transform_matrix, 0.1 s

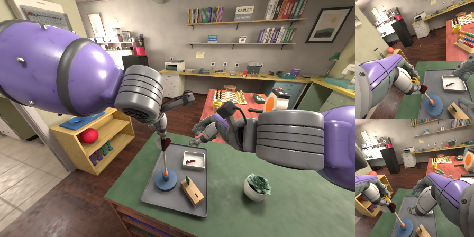R 465 -6 1076, 19 66 -73, 97 -23 4, 34, tips 15 22 124, 24 71 125, 6 71 125, -10 40 66. L 485 102 1060, 13 -13 -98, -89 -44 -6, 8, tips 16 -33 124, 24 -55 125, 5 -57 123, -11 -43 56. Base. Camera 181 11 1312, 84 11 -53, 13 -99 0
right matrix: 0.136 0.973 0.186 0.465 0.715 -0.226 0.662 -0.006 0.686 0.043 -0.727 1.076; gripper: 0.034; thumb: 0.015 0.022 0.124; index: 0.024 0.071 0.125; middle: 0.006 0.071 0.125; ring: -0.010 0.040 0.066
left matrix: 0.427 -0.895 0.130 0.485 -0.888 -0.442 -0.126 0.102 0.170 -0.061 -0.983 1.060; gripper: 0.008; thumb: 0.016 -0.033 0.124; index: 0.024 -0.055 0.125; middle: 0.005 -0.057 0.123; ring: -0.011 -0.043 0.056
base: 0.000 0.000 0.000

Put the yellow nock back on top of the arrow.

right matrix: 0.137 0.973 0.185 0.466 0.715 -0.226 0.661 -0.005 0.686 0.042 -0.727 1.075; thumb: 0.015 0.023 0.124; index: 0.023 0.071 0.125
left matrix: 0.430 -0.896 0.112 0.484 -0.888 -0.442 -0.125 0.103 0.161 -0.046 -0.986 1.055; gripper: 0.000; thumb: 0.017 -0.033 0.124; index: 0.024 -0.056 0.125; middle: 0.006 -0.057 0.123
